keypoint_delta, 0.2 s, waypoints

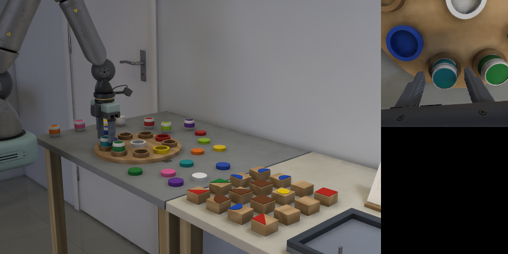R -281 464 1583, 0 100 0, 66 0 -75, 58. Camera 522, 0 26 97, 100 0 0

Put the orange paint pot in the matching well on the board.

R490470510500500500500500500
